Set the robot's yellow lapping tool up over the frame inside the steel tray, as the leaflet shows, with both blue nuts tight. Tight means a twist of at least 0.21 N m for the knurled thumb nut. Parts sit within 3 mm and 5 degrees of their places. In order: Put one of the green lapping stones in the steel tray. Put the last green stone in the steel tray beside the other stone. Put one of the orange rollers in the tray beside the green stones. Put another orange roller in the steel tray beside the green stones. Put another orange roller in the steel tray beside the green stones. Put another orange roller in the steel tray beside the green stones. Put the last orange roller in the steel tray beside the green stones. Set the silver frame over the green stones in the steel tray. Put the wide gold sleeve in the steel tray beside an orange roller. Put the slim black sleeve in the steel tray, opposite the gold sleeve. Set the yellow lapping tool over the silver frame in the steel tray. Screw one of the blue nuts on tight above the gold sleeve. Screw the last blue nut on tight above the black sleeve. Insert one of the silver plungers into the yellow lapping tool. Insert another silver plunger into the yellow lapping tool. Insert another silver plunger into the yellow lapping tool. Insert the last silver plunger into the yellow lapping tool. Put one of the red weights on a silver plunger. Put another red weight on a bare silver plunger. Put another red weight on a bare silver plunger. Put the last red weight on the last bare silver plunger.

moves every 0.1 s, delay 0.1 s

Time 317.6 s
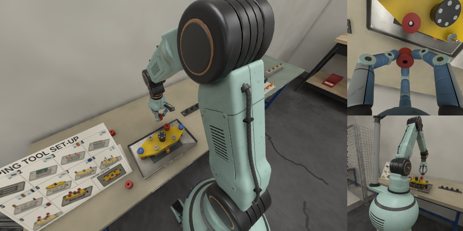C550 R479636360500600501409501458027t500479646i519511646m481511646e516521302

R479495461499489501500
R481496466499491501500
R485497471499492500500m516491492
R488497476499494500500
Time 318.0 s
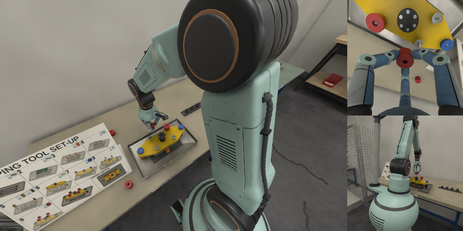C550 R470635343500600501417501444027t500479646i519511646m481511646e516517293

R490497482499496500500
R494498489
hold
hold
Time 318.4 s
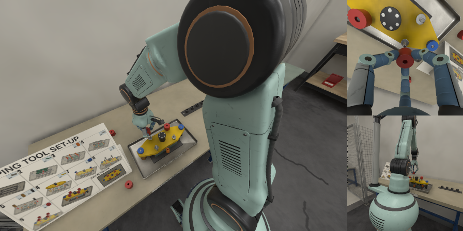C550 R466634336500600500420501440027t500479646i519511646m481511646e516516290

R501500501500499501500
hold
R500499500500500500500
hold
